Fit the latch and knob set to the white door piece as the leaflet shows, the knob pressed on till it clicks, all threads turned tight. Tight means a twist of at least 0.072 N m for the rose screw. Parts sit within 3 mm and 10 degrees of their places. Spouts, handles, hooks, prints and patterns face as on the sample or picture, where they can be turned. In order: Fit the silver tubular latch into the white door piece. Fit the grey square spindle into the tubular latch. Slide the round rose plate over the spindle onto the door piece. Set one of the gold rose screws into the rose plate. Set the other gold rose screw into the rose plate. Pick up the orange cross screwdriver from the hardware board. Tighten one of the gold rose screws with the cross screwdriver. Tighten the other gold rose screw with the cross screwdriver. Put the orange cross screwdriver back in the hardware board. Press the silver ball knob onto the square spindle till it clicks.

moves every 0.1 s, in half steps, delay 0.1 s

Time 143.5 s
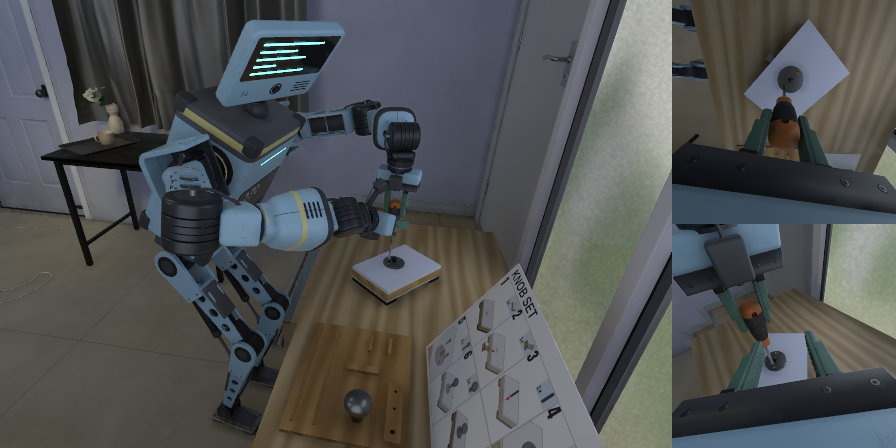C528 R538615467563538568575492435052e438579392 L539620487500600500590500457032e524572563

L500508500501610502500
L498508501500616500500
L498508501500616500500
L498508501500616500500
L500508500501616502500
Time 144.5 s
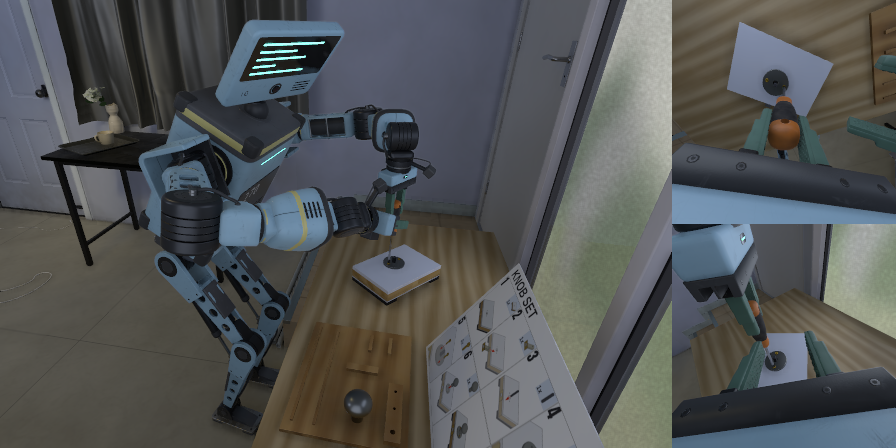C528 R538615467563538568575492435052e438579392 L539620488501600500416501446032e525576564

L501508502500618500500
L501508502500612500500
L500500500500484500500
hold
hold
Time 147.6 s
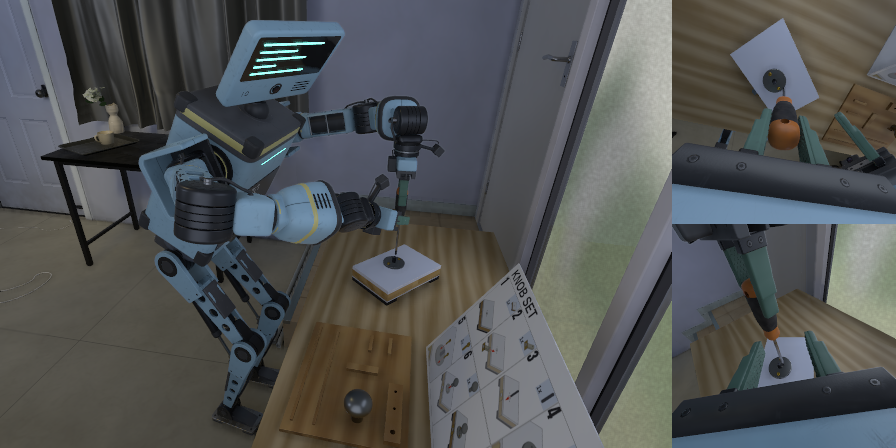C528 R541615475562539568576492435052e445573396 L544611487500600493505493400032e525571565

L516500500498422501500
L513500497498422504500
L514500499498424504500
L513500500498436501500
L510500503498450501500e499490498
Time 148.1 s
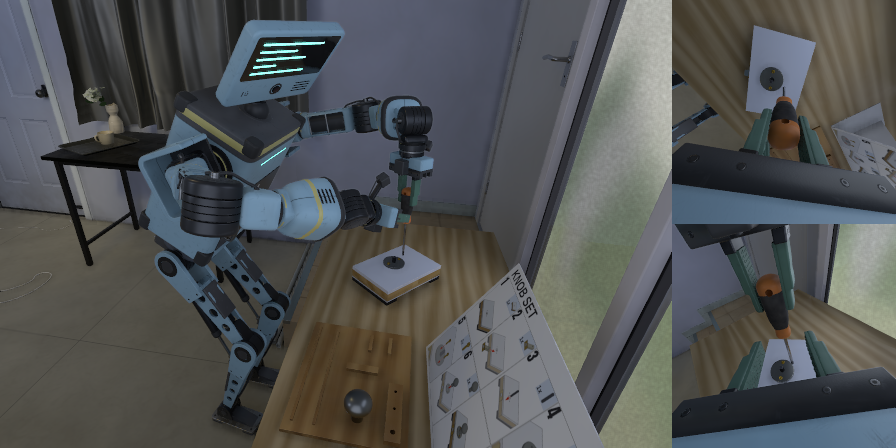C528 R541615476562539568575492435052e446573396 L548611487503600493568493427032e524570564

L506500501498472501500
hold
R500500500
L500500500500500500500
hold
R502500503500500500494
R513506513498500501500
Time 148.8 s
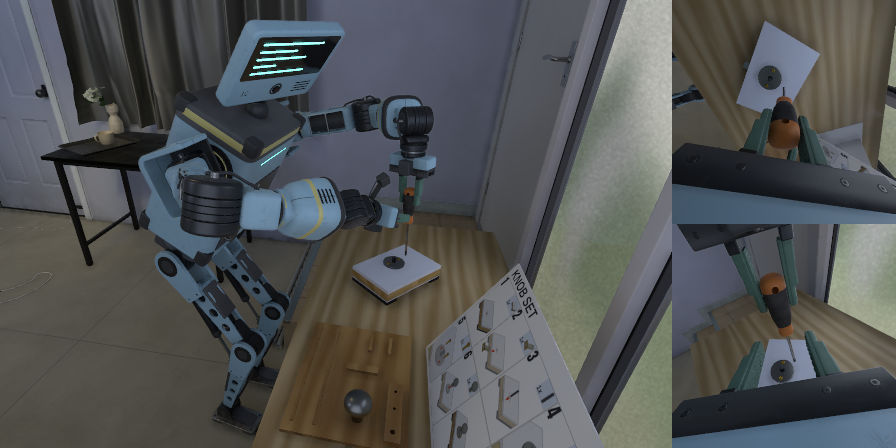C528 R541615476562539568575492435051e446573397 L549611487504600493577493436032e524569564

R526516523
R534520534
R536524540
R532520534
R521514524
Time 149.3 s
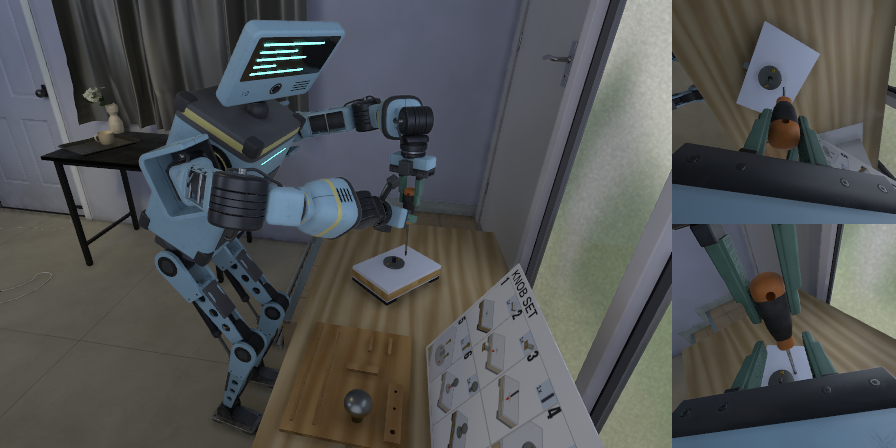C528 R549620484562540567576492435046e456573402 L549611487504600493577493436032e524569564

R511506511
hold
R500500500
R498500501498500501460
R500500500498500501460
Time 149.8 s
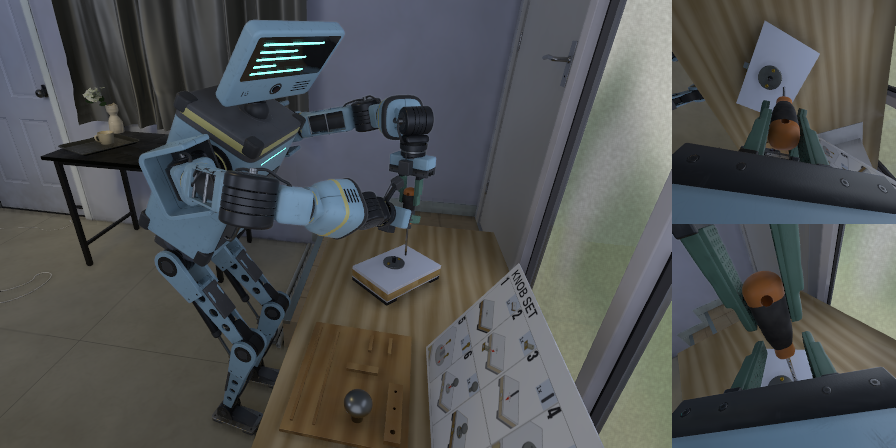C528 R551621486562540567576492435046e460573405 L549611487504600493577493436032e524569564

R500500500500500500460
R500500500500500500470
L498498501
hold
hold
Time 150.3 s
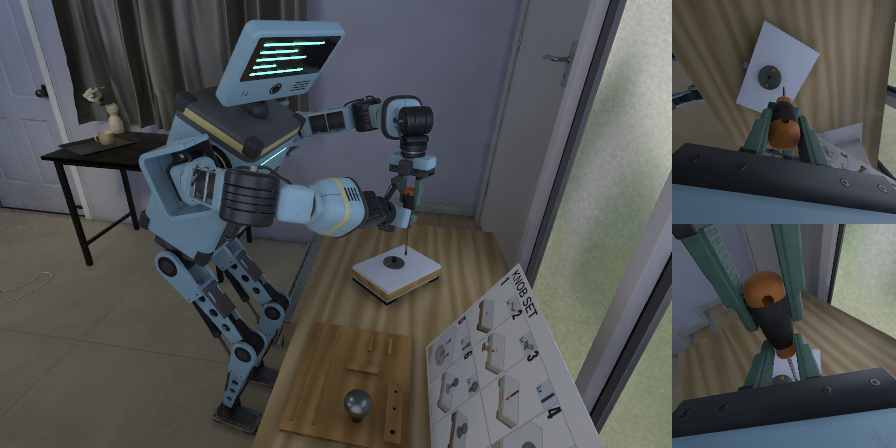C528 R551621487562541567576492435026e460573405 L549611487504600492577492436032e524569565

hold
L500500500501500502526
hold
hold
hold
hold
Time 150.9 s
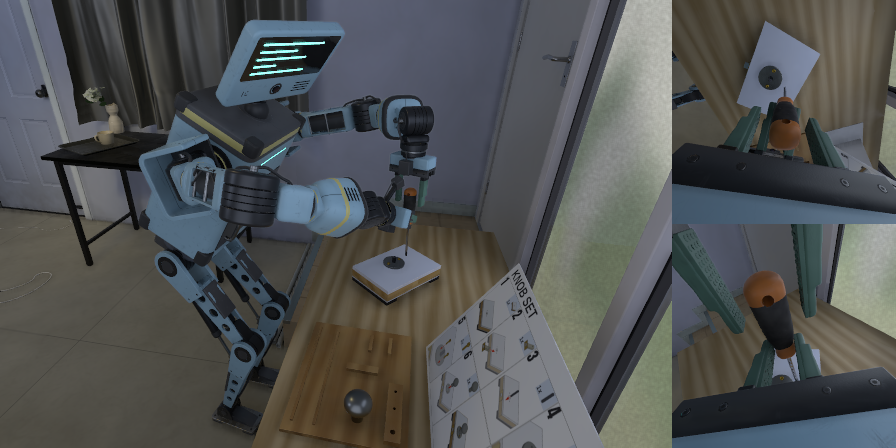C528 R551621487562541567576492435026e460573405 L549611487503600493577493436058e524569564

hold
L498490501
L498470501
L501446507499500498500
L502426516500500497500
R498492497499498498500 L510434538497500492500
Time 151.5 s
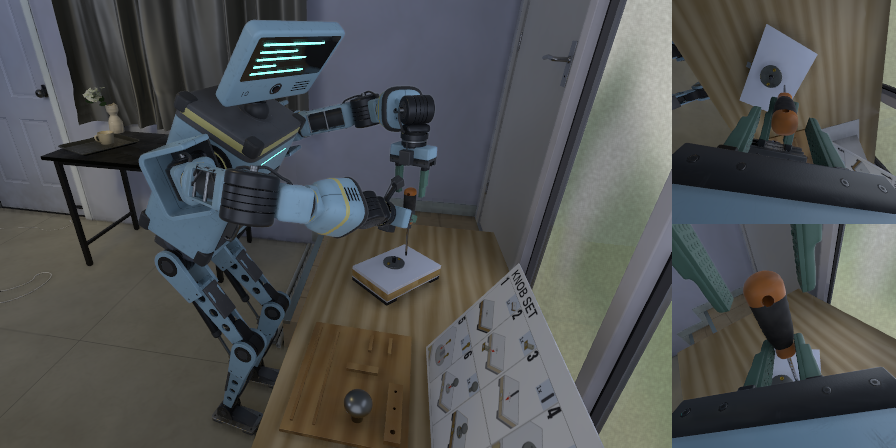C528 R551621487562541567576492435026e460573405 L549600489504600493577492436058e522564565

R494476492495494494500 L520466568495500487500
R486476483488486484500 L532490592494498482500
R477492467478476472500 L534498598494498482500
R470508455472470464500 L533500594494500482500
R469516451469468463500 L532498589495500481500
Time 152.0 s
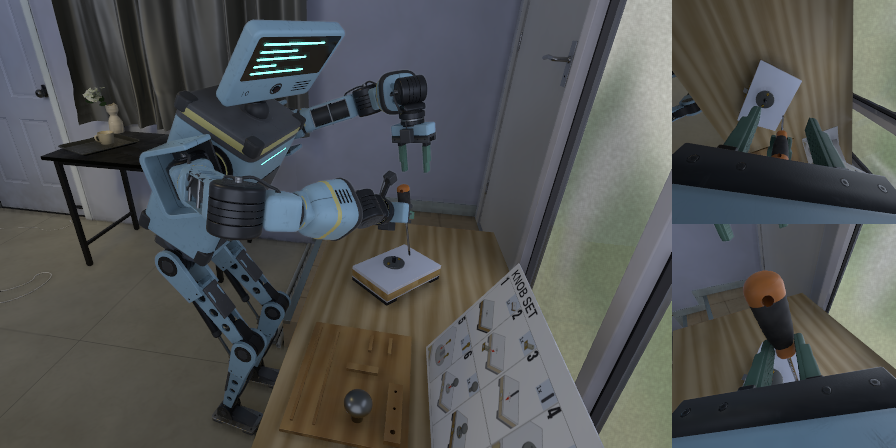C528 R546619480558540571581467452026e452580398 L557595512520597487575476438058e526562592

R469520453469466463500 L527498580495500484500
R470520455469468463500 L520500561496500488500
R469522453469468461500 L514500537
R467522452468466462500 L505500513500500497500
R466524450469466463500 L501500502
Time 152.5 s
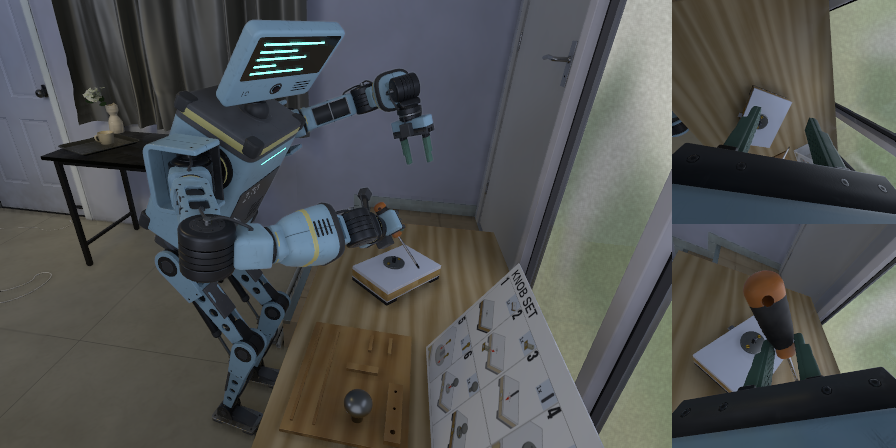C528 R537625467550544575572431493026e441594392 L562595526530594484572467439058e525564607

R467522452469466463500
R469524451469466463500
R467524452467466465500
R467524452467466465500
R469524451467466465500
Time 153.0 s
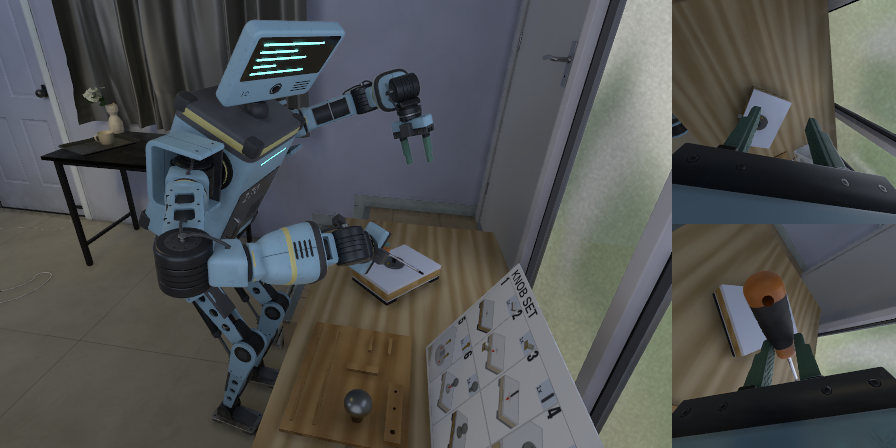C528 R528631453541552575541416536026e432598390 L562595526530594484572467439058e525564607

R468526449467464465500
R466526448466464466500
R466526448466464466500
R466526448467464468500
R468526446468464469500
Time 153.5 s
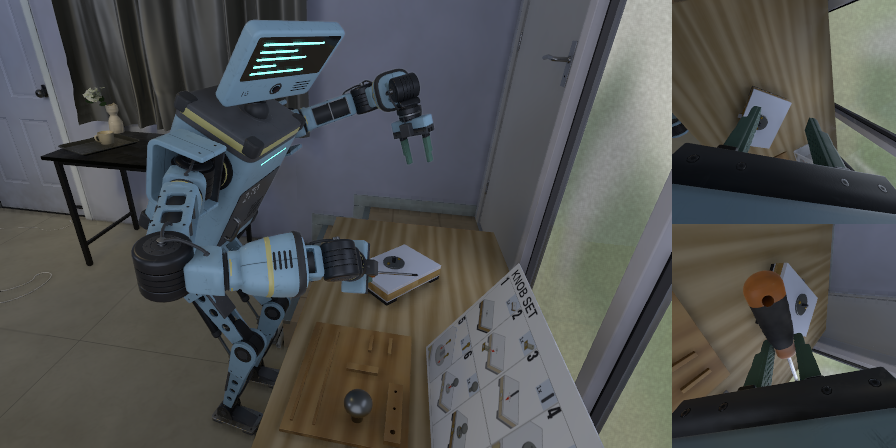C528 R518638439535563569496427568026e424599388 L561595526530594484572467439058e525564607

R467528445468460469500
R465526446469458471500
R464526444469458473500
R464528442469456476500
R464528442468454479500e486490498
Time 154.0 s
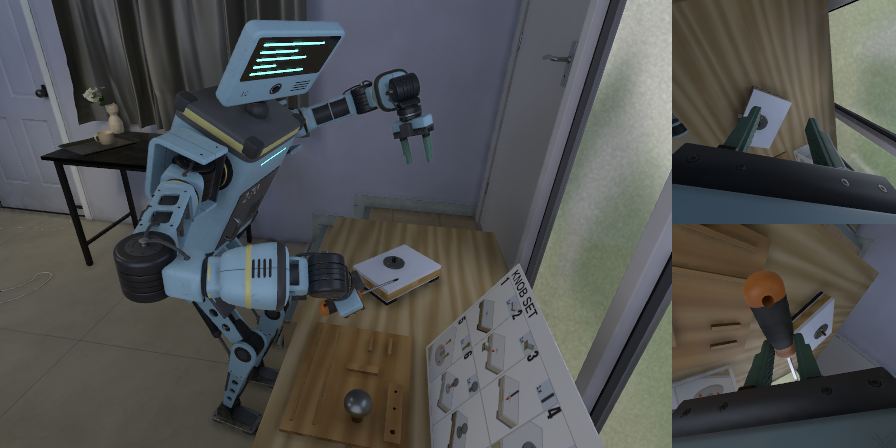C528 R509645425528573562455453576026e418598388 L561595526530594484572467439058e525564607

R463528440470452481500
R462528441471452482500
R460530440470452485500
R460530440470452488500
R463530440470450491500
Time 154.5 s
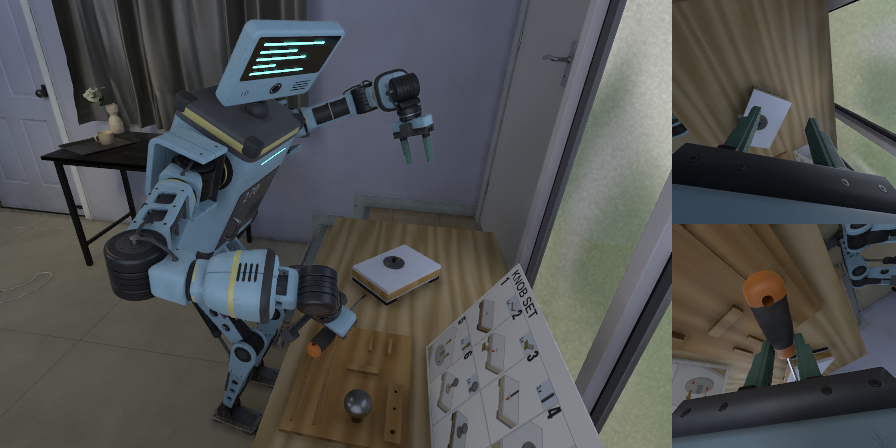C528 R499653408515586549418483555026e415597387 L561595526530594484572467439058e525564607

R465530439470450488500
R468532446474456490500
R475532461482468494500
R487526477489482496500
R495512491
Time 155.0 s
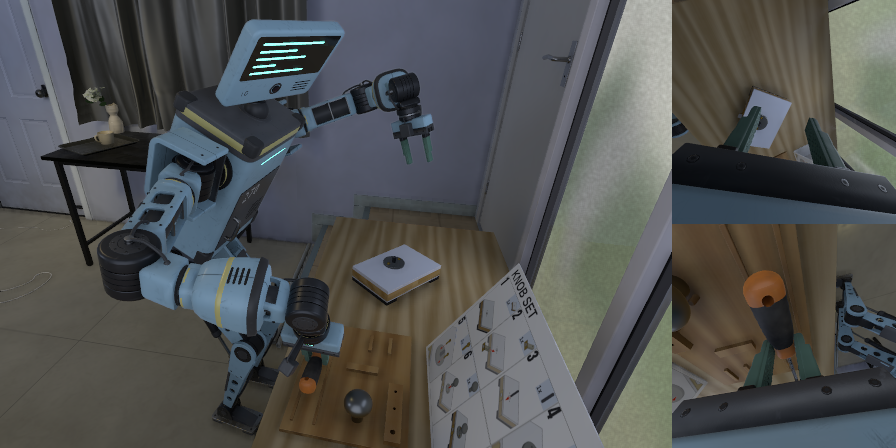C528 R490662394506595532402499521026e412597387 L561595526530594484572467439058e525564607

R500502500497498500500
hold
hold
R500512500
R500524500
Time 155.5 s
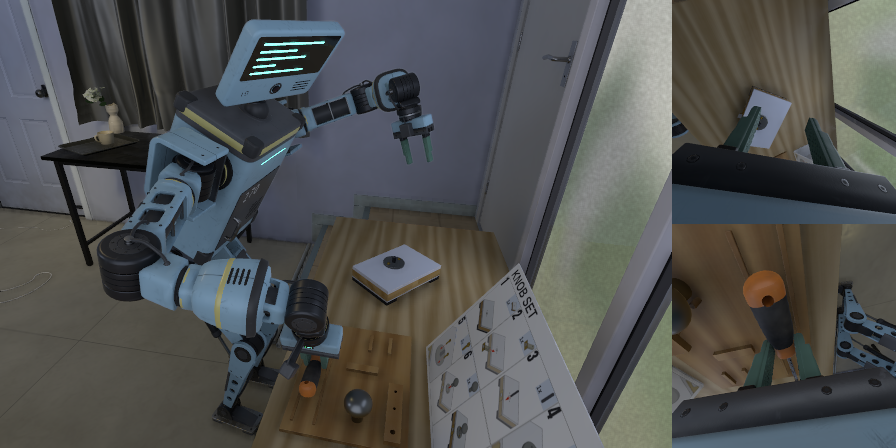C528 R490663394506595531402500520026e412597387 L562595526530594484572467439058e525564607

R500528500
R500526500
R502516499
hold
hold
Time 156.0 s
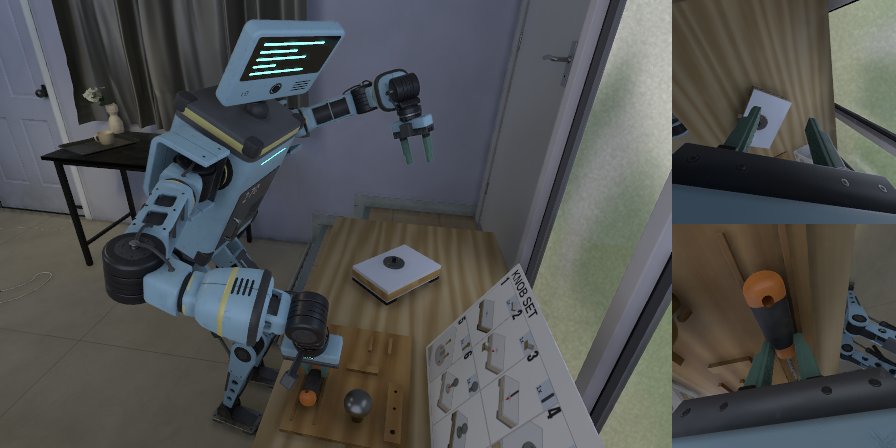C528 R490669394506595531402500520026e413599387 L561595526530594484572467439058e525564607

hold
R500500500
R500504500
R500508500
R500508500
R500508500
R500508500
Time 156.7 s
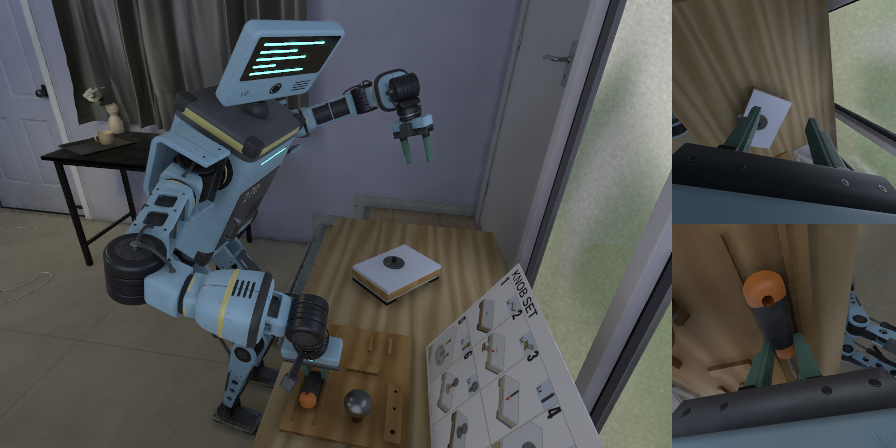C528 R490670394506595531402500520026e413600387 L561595526530594484572467439058e525564607

R500500500
hold
hold
hold
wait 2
R500500500500500500520
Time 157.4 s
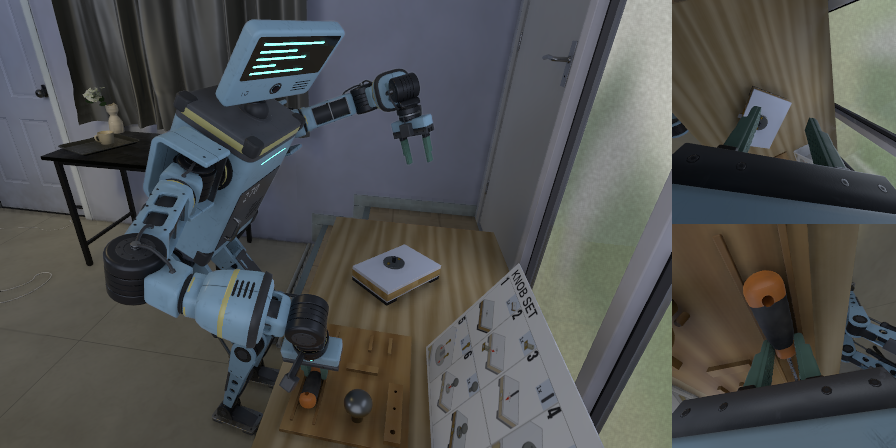C528 R490670394506595531402500520026e413600387 L561595526530594484572467439058e525564607

hold
hold
hold
R500498500
R500484500
R500464500
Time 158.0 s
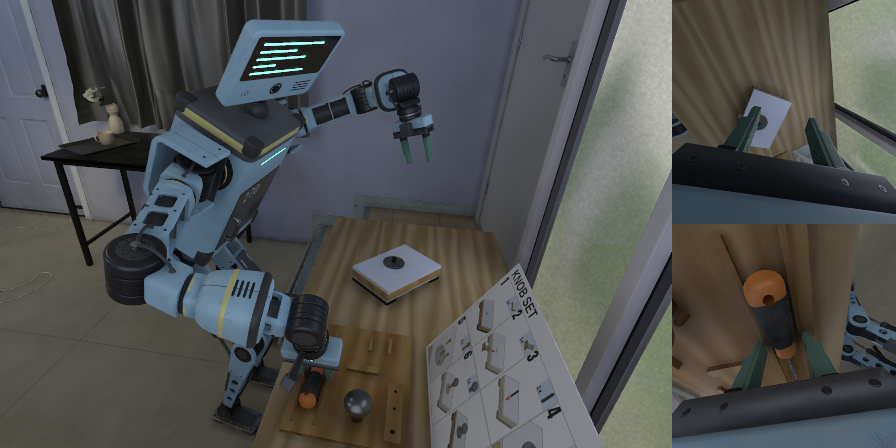C528 R490670394506595531402500520046e413599387 L562595526530594484572467439058e525564607

R502440499
R505424493501502502532
R520428477500512500500
R539450459498524501500
R552476446498530501500
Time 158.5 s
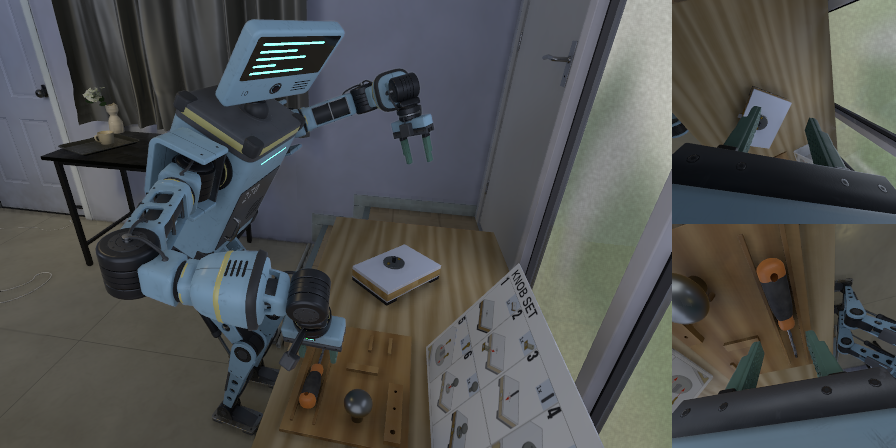C528 R493653390508595530404500527069e414596387 L561595526530594484572467439058e525564607

R556496441498532501500
R554510440497532502500
R554514442496532501500
R546514451496528501500
R534510463497520500500
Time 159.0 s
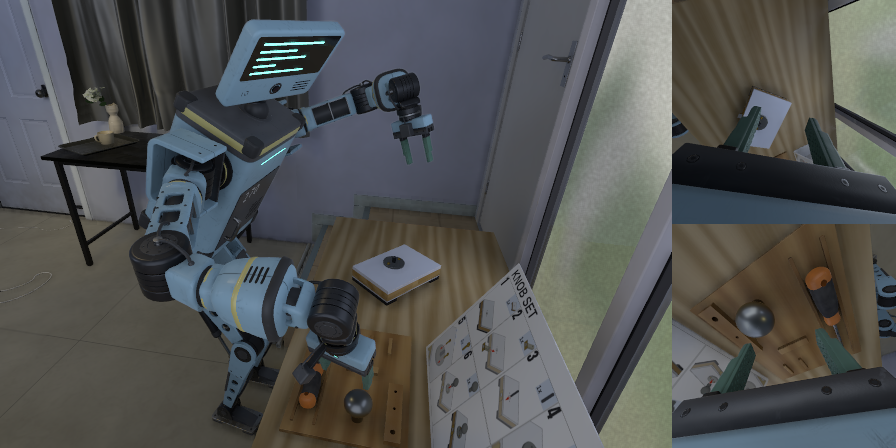C528 R508653375515596525416499554078e429599389 L562595526530594484572467439058e525564607

R518506478497510500500
hold
hold
R502516499500500500490
R502532499
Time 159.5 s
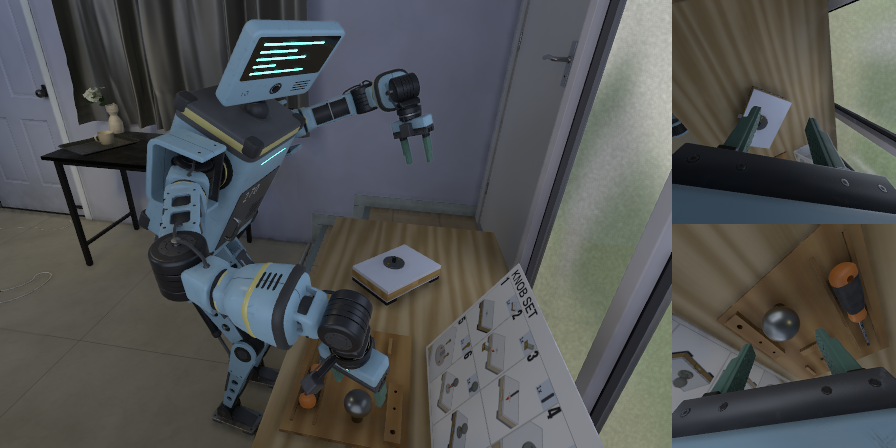C528 R511654371516596523420500560078e432600390 L561595526530594484572467439058e525564607

R502544499
R502546499e507508502
R500538500
R500524500
R498514501
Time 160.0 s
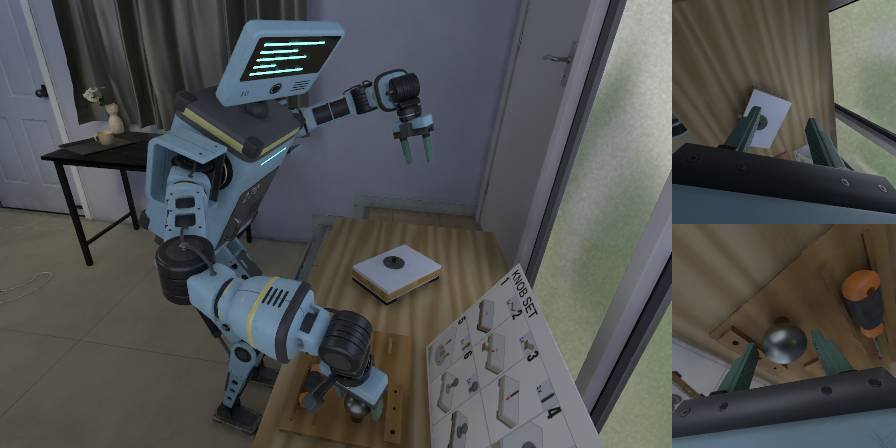C528 R511665370516596523420499560068e434602391 L562595526530594484572467439058e525564607

R500508500
hold
hold
R500500500500502500460
R500500500500502500460
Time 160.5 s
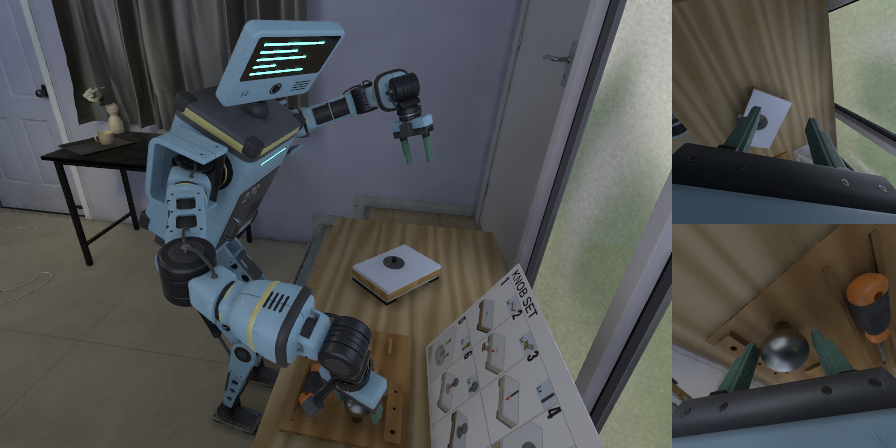C528 R511666370516596523420499559068e434603391 L562595526530594484572467439058e525564607

R500500500500500500460
R500500500500500500460
R500500500500500500490
R500500500500500500490
R500500500500500500490
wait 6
R500478500
R500454503
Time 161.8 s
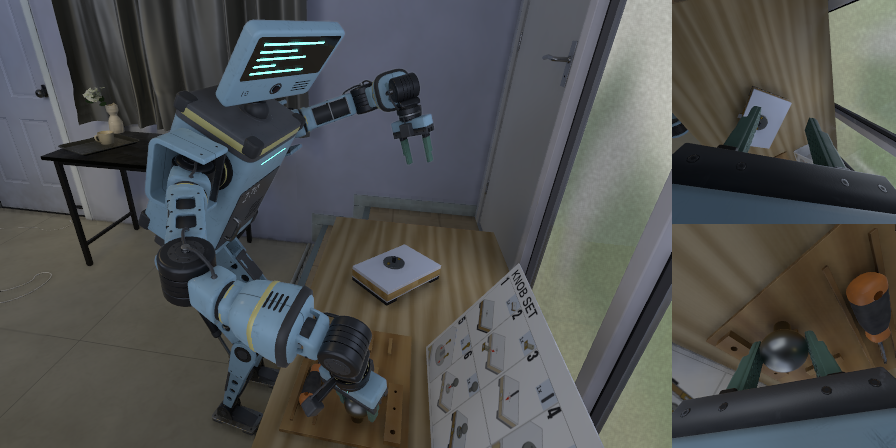C528 R511665370516596523420499560053e433602391 L562595526530594484572467439058e525564607

R504430518
R510420535
R518436565500502500500
R524462588500504500500
R527480599500504500500
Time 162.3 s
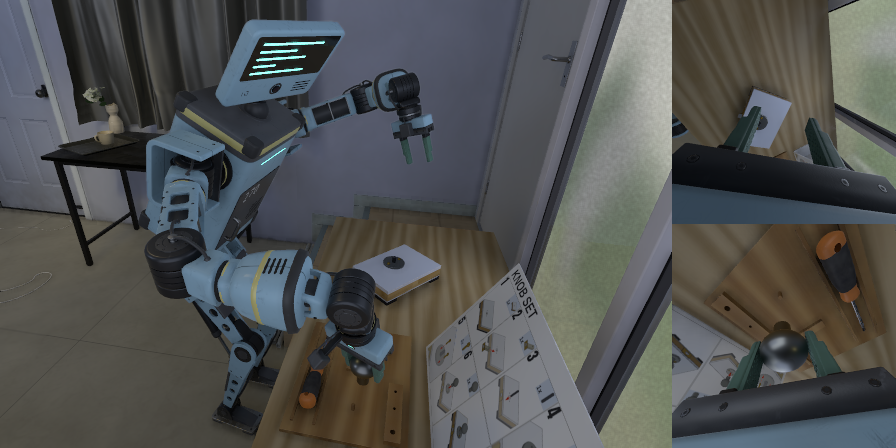C528 R514649381517596522421500561053e431597390 L561595526530594484572467439058e525564607

R529488602500504500500
R529494605503504500500
R527494603503504500500e526498507
R529494602500504500500
R529492602500504500500
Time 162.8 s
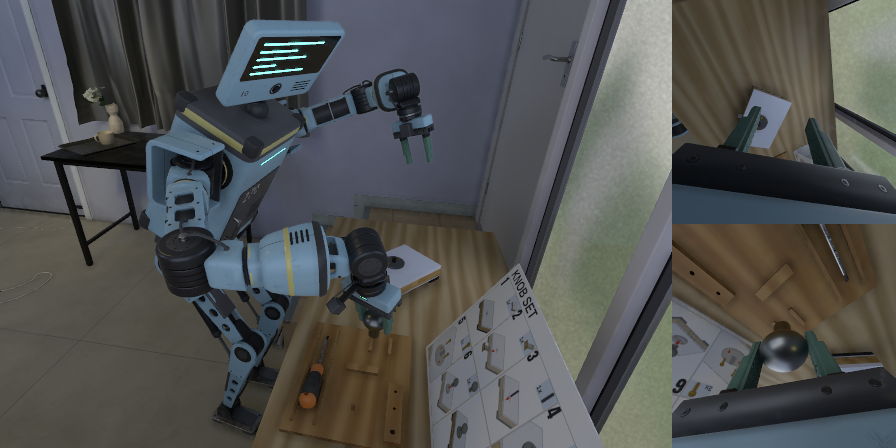C528 R523646412518596521424500565053e437597391 L561595526530594484572467439058e525564607

R526494601500504500500
R527492603500504500500
R529492602500504500500
R528494600502504499500e554496526
R527494603502504499500
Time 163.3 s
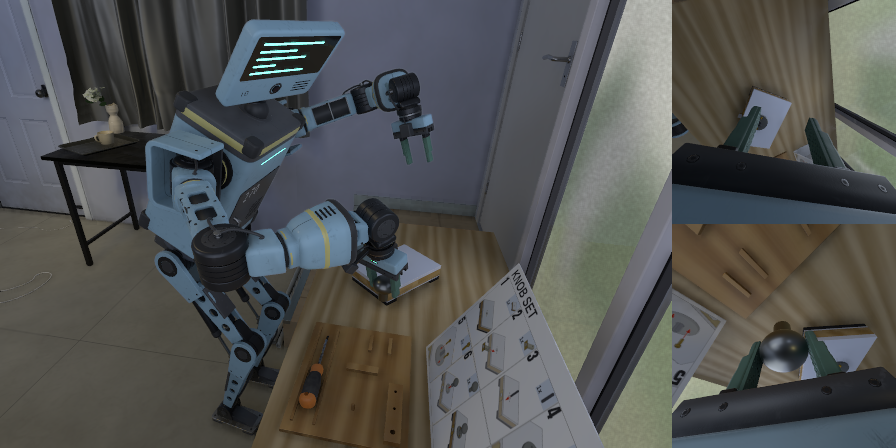C528 R531645441519596520426500568053e451598397 L562595526530594484572467439058e525564607

R527492603500504500500
R528494600500504500500
R529494602500504500500
R529494602500504500500
R527494603500504500500
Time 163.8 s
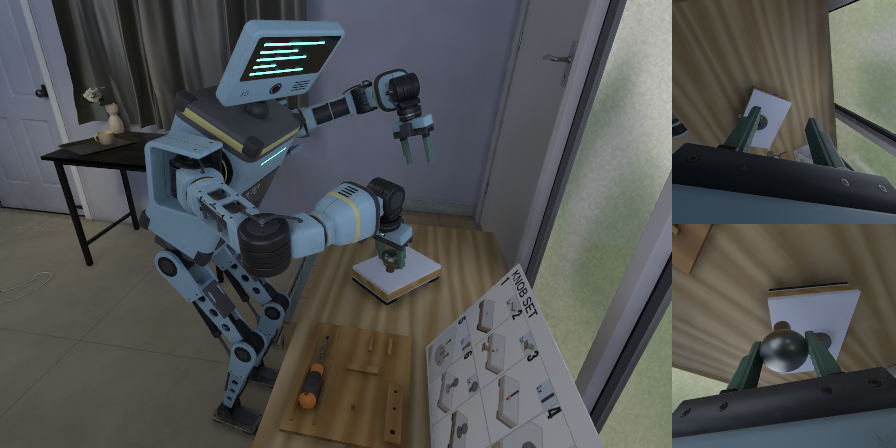C528 R539643469519596520429500571053e469598411 L562595526530594484572467439058e525564607

R528494600502504499500
R527496596502504499500
R520504571
R511510547500502500500
R506510521e510498515
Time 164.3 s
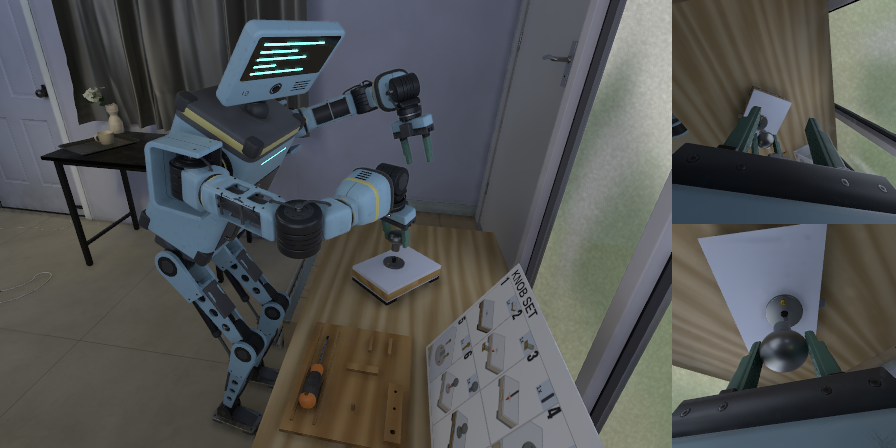C528 R545643490520596519431500573053e480598424 L562595526530594484572467439058e525564607

hold
hold
hold
R499510498
R498522497
